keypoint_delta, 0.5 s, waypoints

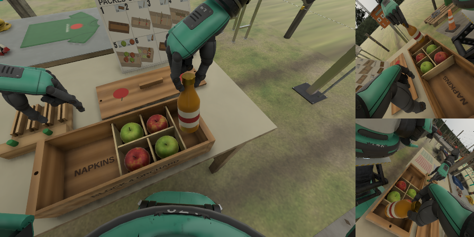R 21 206 228, 0 100 1, -92 0 -39, 10, tips 17 28 124, 17 63 125, 7 45 63, -10 43 56, -22 42 51. L -292 274 199, 0 100 -1, -92 -1 -39, 47, tips 16 -4 125, 15 -90 126, 6 -43 75, -10 -40 66, -22 -39 60. Base. Head 3 49. Camera 453, -1 83 55, 100 1 0

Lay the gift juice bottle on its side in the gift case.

R511509478492500496511500505t502522493i502480492m500500500r500500500l500500500 L500500500496500498504500502t500500500i500500500m500500499r500500500l500500500 B500500500
